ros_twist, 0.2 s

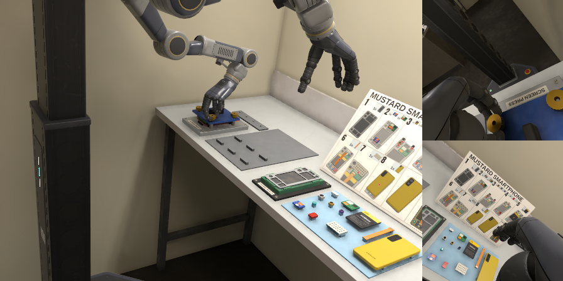R 355 -417 381, 0 0 -100, 100 0 0, 96, tips 15 -12 123, 21 106 124, 4 106 125, -13 107 122, -28 104 102. L 462 171 62, -1 1 -100, 98 18 -1, 19, tips 13 -30 124, 24 -63 125, 6 -64 126, -10 -43 56, -22 -42 51. Base. Camera -397 -1120 679, 51 75 -42, 85 -51 10

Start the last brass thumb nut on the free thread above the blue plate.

right_twist: {linear: {x: 0.000, y: 0.000, z: 0.000}, angular: {x: 0.00, y: 0.00, z: 0.00}}
right_gripper: {position: 0.096}
right_thumb: {thumb_x: 0.000, thumb_y: 0.000, thumb_z: 0.000}
right_index: {index_x: 0.000, index_y: 0.000, index_z: 0.000}
right_middle: {middle_x: 0.000, middle_y: 0.000, middle_z: 0.000}
right_ring: {ring_x: 0.000, ring_y: 0.000, ring_z: 0.000}
right_little: {little_x: 0.000, little_y: 0.000, little_z: 0.000}
left_twist: {linear: {x: 0.000, y: -0.002, z: 0.001}, angular: {x: 0.03, y: -0.02, z: 1.75}}
left_gripper: {position: 0.023}
left_thumb: {thumb_x: 0.000, thumb_y: 0.020, thumb_z: 0.001}
left_index: {index_x: 0.001, index_y: -0.020, index_z: 0.001}
left_middle: {middle_x: 0.000, middle_y: -0.019, middle_z: 0.003}
left_ring: {ring_x: 0.000, ring_y: 0.000, ring_z: 0.000}
left_little: {little_x: 0.000, little_y: 0.000, little_z: 0.000}
cmd_vel: {linear: {x: 0.000, y: 0.000}, angular: {z: 0.00}}
